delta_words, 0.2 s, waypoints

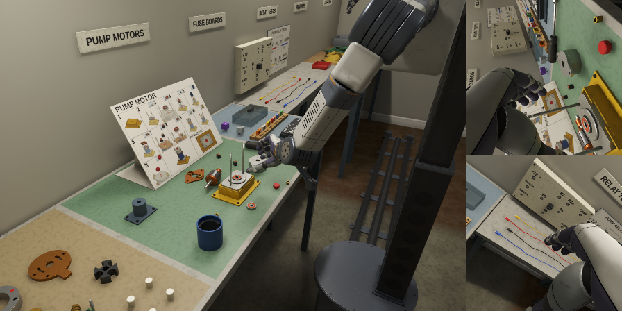R 592 113 1600, 0 100 0, -86 0 51, 96, tips 15 -12 123, 21 106 124, 4 106 125, -13 107 122, -28 104 102. L 76 481 844, -72 58 39, -46 3 -89, 81, tips 15 2 125, 21 -93 126, 4 -94 125, -13 -94 121, -27 -92 108. Camera 608, 0 48 88, 100 0 0

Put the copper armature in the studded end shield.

R right 0 L left 9 up 25 away 6 tipaway 2 ccw 9 tipright 3 close 18t500489500i500509500m500511500r500509500l500505501
